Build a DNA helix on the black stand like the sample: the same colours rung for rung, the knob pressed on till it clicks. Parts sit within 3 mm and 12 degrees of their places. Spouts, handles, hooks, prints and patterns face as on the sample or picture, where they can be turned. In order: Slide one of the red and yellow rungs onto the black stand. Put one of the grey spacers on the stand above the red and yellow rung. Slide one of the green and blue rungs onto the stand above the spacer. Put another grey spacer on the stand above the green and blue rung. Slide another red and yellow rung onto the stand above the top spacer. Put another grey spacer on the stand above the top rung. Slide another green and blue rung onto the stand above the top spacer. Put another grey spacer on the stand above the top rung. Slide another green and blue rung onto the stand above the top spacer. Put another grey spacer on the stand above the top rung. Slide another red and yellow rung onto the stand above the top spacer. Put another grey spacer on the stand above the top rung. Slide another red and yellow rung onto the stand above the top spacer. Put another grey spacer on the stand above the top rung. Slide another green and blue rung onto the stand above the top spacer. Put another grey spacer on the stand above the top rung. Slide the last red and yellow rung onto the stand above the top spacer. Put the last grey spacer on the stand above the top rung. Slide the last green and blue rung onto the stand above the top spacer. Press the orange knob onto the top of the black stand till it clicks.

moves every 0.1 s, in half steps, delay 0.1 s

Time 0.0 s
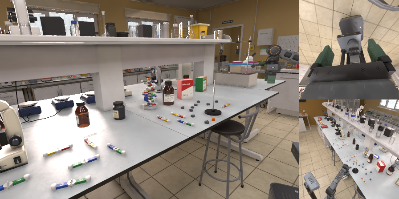C515 R694554523501600500543500590094e760546491

hold
R500496500
R500490500e500490500
R500480500e502476499
R500468500e502464499
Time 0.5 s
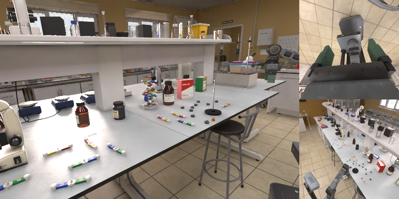C515 R694553523501600500543500590094e760545491

R500458500e500460500
R500450500e497458502
R500446500e492458503
R500452500e497460502
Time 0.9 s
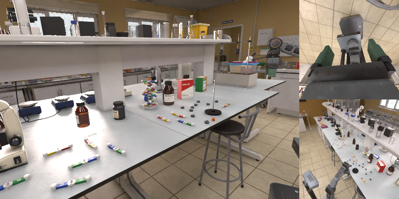C515 R694543523501600500543500590094e760537492

R500458500e498458501
R500462500e502458499
R500460500e502458499
R500458500e500458500
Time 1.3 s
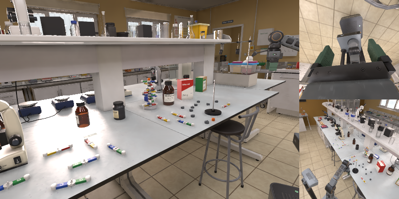C515 R694534523501600500544500590094e759528492

R500458500e500458500
R500458500e500458500
R500458500e500458500
R500460500e500458500
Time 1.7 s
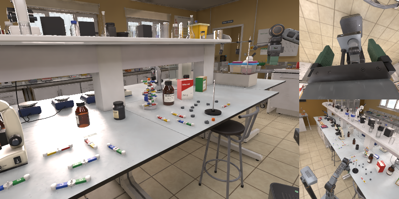C515 R694524523501600500544500590094e759519492

R498460501e500458500
R500460500e502458499
R500458500e500458500
R500458500e500458500
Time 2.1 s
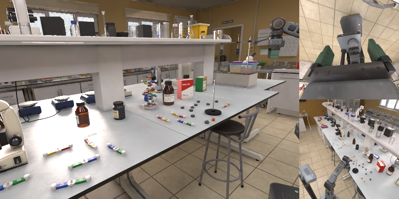C515 R694516523501600500544500590094e759510492

R500460500e500458500
R500460500e500458500
R500458500e500458500
R500464500e503458498
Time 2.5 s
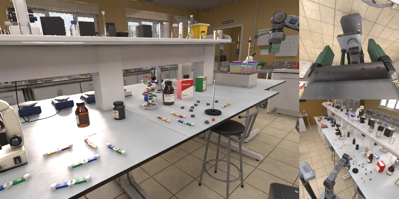C515 R694507523501600500544500590094e759501492

R500474500e508460497
R501484502e506474498
hold
hold
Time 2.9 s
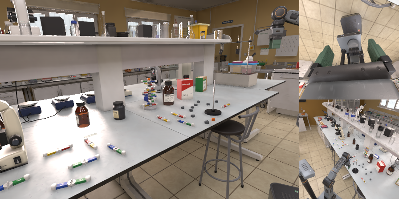C515 R694502523501600500543500590094e760493491

hold
hold
hold
B501500502
B503500511
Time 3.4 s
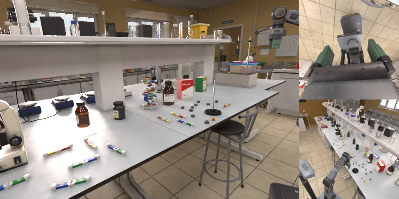C515 R694502523501600500543500590094e760493491

B507500526
R499500498 B512500543
B516501556
R496500498 B518501566
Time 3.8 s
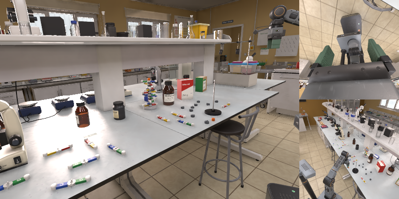C515 R688502517501600500536500593094e757493491

B520501571
B520501572
R500500500 B520501572
B519501567
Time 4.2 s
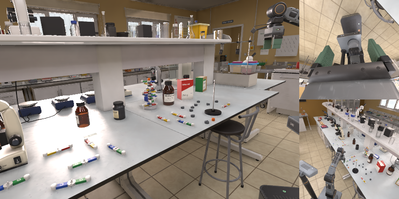C515 R674502499501600500515500599094e748493489

B517501559
B514501549
B510501534
R502498502 B506500519
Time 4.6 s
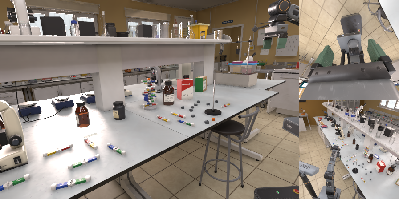C515 R666502484501600500498500600094e740493486

R501500504 B504500507
B509500506
B520501514
B532501525
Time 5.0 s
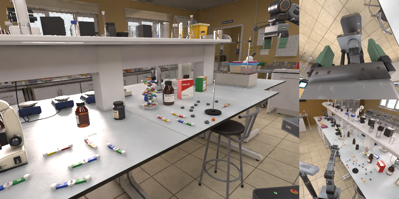C515 R664502481500600500495500600094e737493485

B542501532
R498500498 B551502538
B557503544
B564503548
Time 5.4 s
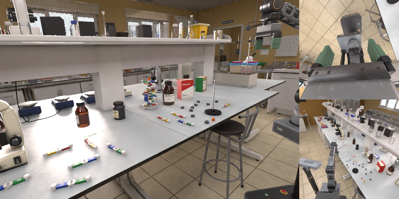C515 R645502469501600500485500599094e721493481

B566503548
B568503550
B566503551
B562503547
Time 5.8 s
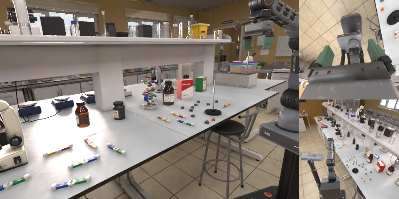C515 R620502449501600500470500595094e694493472

B558503543
B551502537
B541502529
B531501523
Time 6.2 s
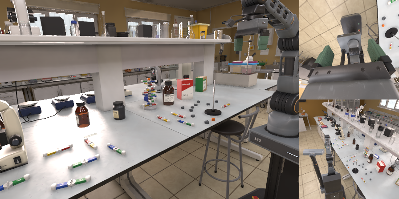C515 R602502429501600501459500591094e671493461

B520501515
R501498502 B509501506
hold
hold
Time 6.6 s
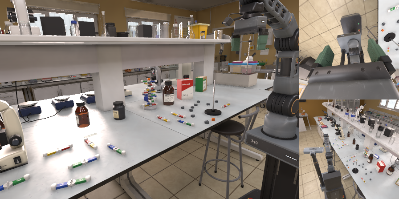C515 R597502423501600501455500589094e663493456

hold
hold
B500500500 E494504
E472517
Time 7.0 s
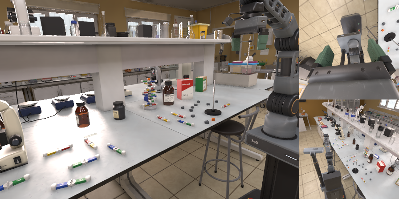C515 R598502423501600500455500589094e663493456

E440537
E406557
E381573
E369581
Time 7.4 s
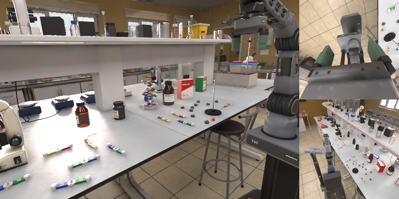C515 R598502423501600501455500589094e663493456

E374578
E394565
E427545
hold
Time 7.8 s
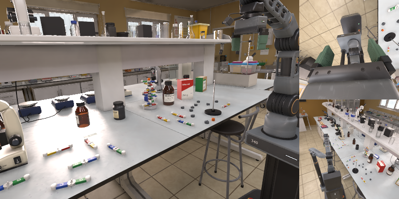C515 R598502423501600500455500589094e663493456

hold
hold
hold
hold
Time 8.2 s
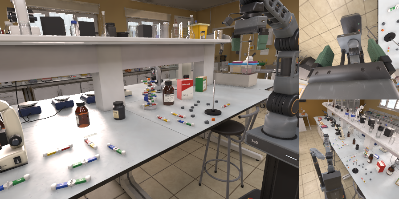C515 R598502423501600500455500589094e663493456

hold
R501500504500500500460
R506508520502500496460
R512520543503502493460
R522532575503506491460
R530542601505508489461
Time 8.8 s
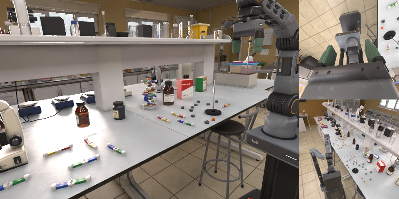C515 R599505429504600502456500590075e666493457

R534550617507506488500
R535552619507504488500
R535552619506502491500
R538552619506500491500
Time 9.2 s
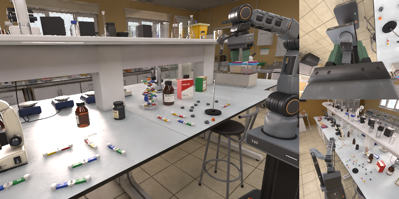C515 R606515453512599505460501592040e678493460

R539552618506498491500
R538554617508494490500
R539556618508488490500
R539554618506484491500
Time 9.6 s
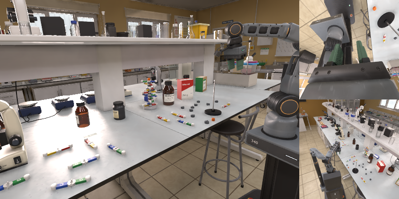C515 R615527478519598508458501591040e686494456

R539554618504482495500
R538556617503482498500
R537556618503480501500
R534554617499480506500
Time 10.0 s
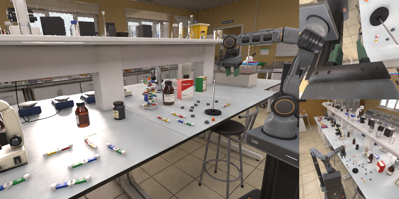C515 R623539503520597512447501585040e683494450

R531554617495482511500
R529556618491484516500
R525554618486488519500
R522552621484492523500
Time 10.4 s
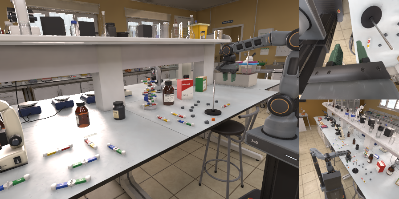C515 R629551527510599507437501577040e674493453

R518550619479494526500
R516548612476496529500
R513544600479496529500
R510536585481498525500
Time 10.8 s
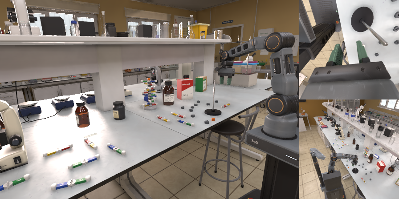C515 R633561551491599490434502575040e664494474

R506524559485498520500
R502514535490500514500
R500506514496500508500
hold
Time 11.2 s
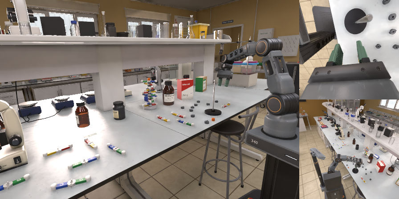C515 R634566562478595480433500574040e663500491

hold
hold
R509512513497500499500
R522526529497500502500
R540546552495502503500
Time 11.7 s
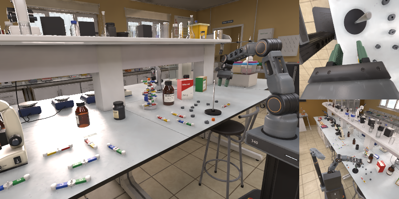C515 R634566563478595479432501574040e663501493

R553560568496502505500
R561568579496502505500
R563570583496502505500
R562570581496502505500
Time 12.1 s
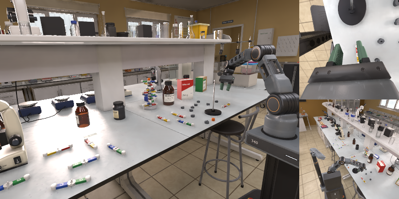C515 R644578576474593476433501574040e666510507

R560568578496502505500
R558566574498502504500
R553564568498502504500
R542560554498502504500
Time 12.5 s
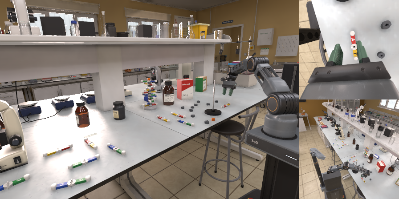C515 R657593593470591473434501575040e671528524

R531556542
R517544525
R507534510500500500500
R501520502
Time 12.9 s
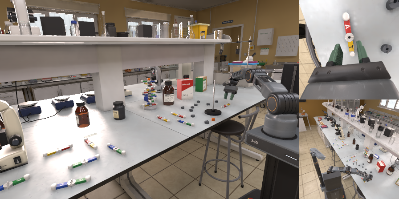C515 R664604602468590472435501576040e675546533

hold
hold
hold
R497514499
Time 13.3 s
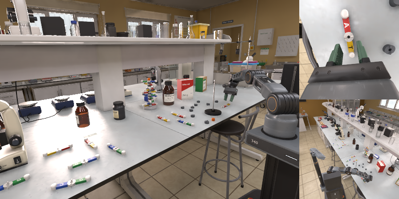C515 R664607602468590472435501576040e675547533

R497530499
R497534499
R500528500
R500522500
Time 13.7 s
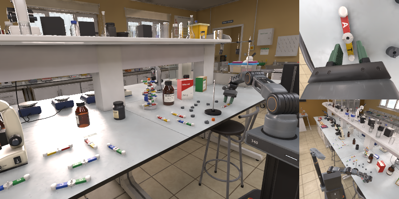C515 R664612603468590471435501576040e675549534

R500516500500500500460
R500508500
hold
hold
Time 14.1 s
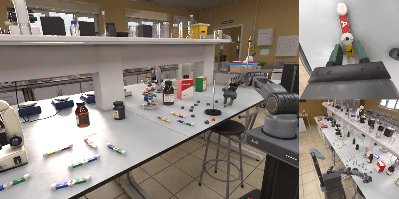C515 R664615602468590471435501576035e675551534

hold
R500500500
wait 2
R500496500
R500480500500498500500
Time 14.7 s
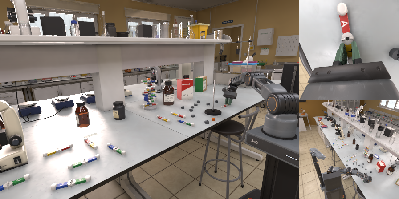C515 R664615602468590472435501576017e675551534

R495458496502496499500
R477430484503490498500
R458410470502484496500
R443404459499482498500
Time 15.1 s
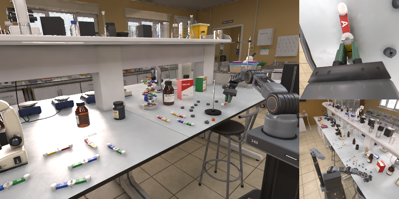C515 R662607601470591472432501573017e674544532

R434410453497488502500
R430410454498500504500
R429410452495512503500
R427410450495526503500
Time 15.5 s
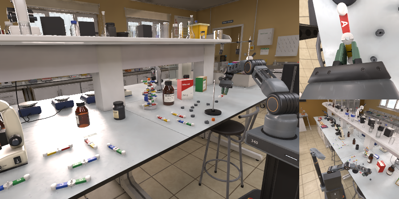C515 R649587592472591469427501568017e667527524

R429408452496536505500
R434406448496536505500
R440406447498530504500
R445406441498510501500
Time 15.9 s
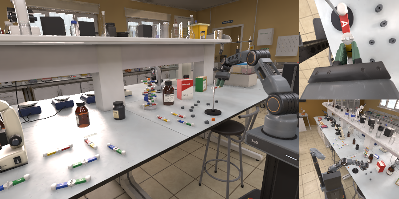C515 R634567581464589474443501582017e663513511

R453410435500490500500
R460428438501476497500
R469450444502468496500
R481486465502476496500
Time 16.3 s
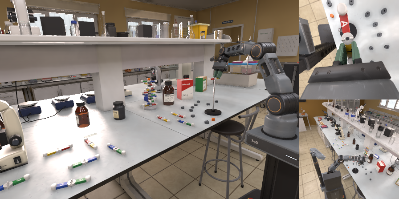C515 R624549567465590473441501581017e661504499

R493514486502488499500
R501520497500496500500
hold
hold
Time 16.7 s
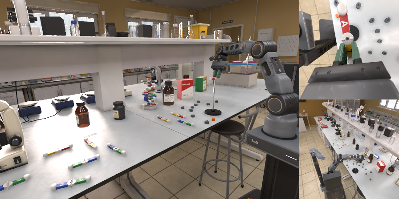C515 R621549563469591471432501573017e660503496

hold
hold
R500502500
R501506497
R501510497
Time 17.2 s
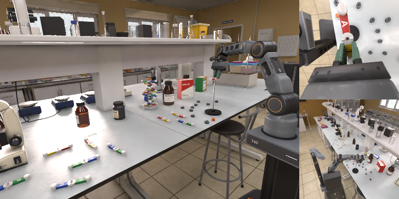C515 R621549563469591470432501574017e660503496

R500510500
R500510500
R500512500
R499512498
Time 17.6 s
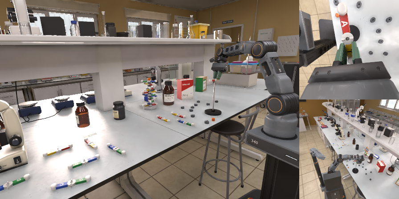C515 R622552562469591471432501574017e660503496

R500510500
hold
hold
hold
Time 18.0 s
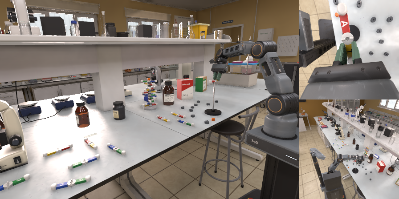C515 R621553562469591471432501574017e660503496

R499522498
R499548498
R499578498
R499598498
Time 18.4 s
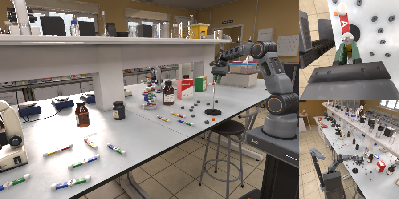C515 R621560563469591471432501574017e660503496

R499610498
R499610498
R499612498
R499612498
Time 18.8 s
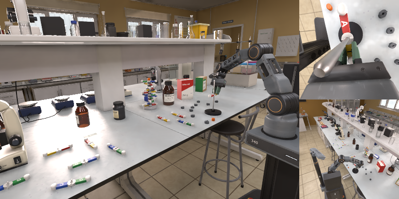C515 R621583563469590470432501574017e658506501

R499602498
R499590498
R499568498
R499544498
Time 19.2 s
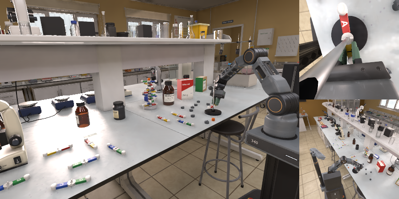C515 R621604563469590470432501574017e656512508

R499522498
R500510500500500500518
R500504500
hold
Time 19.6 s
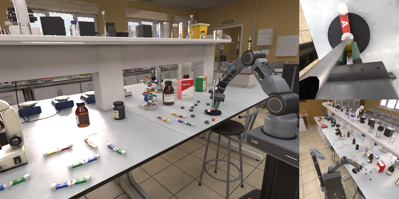C515 R621608563469590470432501574017e656514511

hold
R499500498
hold
hold
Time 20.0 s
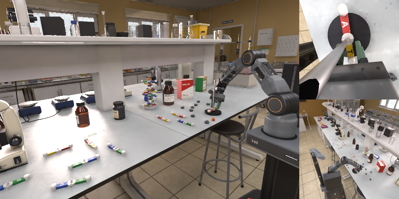C515 R621608562469590470432501573035e656514511

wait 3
R510484510503500498515
R517468525507500493500
R507450549520494479500
R484440569532484466500
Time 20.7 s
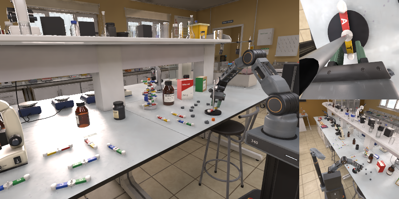C515 R623605565471592473432501574035e656513510

R455440576542474462500
R434452574546468461500
R419470565551468461500
R407488551553472464500
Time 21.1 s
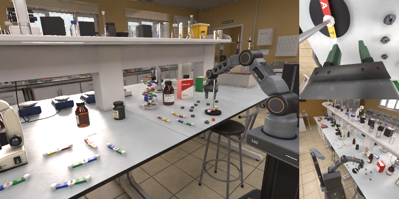C515 R616593580499600498421500561050e648514509

R402502538555474467500
R399514530556476469500
R399520525557476473500
R395522528557474478500
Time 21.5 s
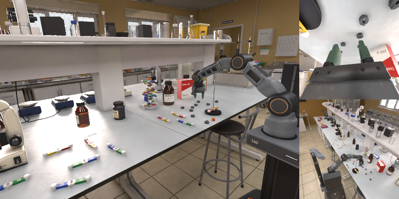C515 R596593589520590538411501546050e634520507

R395524530555470482500
R399524533550468485500
R415528529544468490500
R439530520536472492500
